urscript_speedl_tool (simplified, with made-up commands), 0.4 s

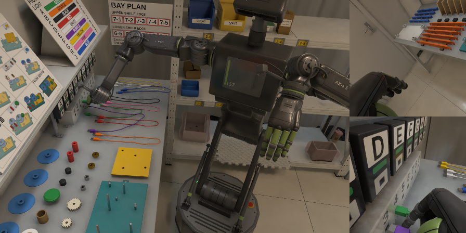R -409 842 1193, -55 83 8, 3 -7 100, 2, tips 17 34 124, 16 58 126, 7 45 62, -10 43 55, -22 42 51. L 301 516 594, 0 100 0, 46 0 89, 96, tips 15 12 123, 21 -106 124, 4 -106 125, -13 -107 122, -28 -104 102. Base. Camera 889, 3 60 80, 100 -6 0

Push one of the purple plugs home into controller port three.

right: speedl(in_tool([0.007, -0.001, 0.003, 0.06, 0.02, 0.01]), a=5)
right: rq_move(255)
right: set_thumb([0.000, 0.000, 0.000])
right: set_index([0.000, 0.000, 0.000])
right: set_middle([0.000, 0.000, 0.000])
right: set_ring([0.000, 0.000, 0.000])
right: set_little([0.000, 0.000, 0.000])
left: speedl(in_tool([0.000, 0.000, 0.000, 0.00, 0.00, 0.00]), a=5)
left: rq_move(0)
left: set_thumb([0.000, 0.000, 0.000])
left: set_index([0.000, 0.000, 0.000])
left: set_middle([0.000, 0.000, 0.000])
left: set_ring([0.000, 0.000, 0.000])
left: set_little([0.000, 0.000, 0.000])
set_base([0.000, 0.000, 0.000])
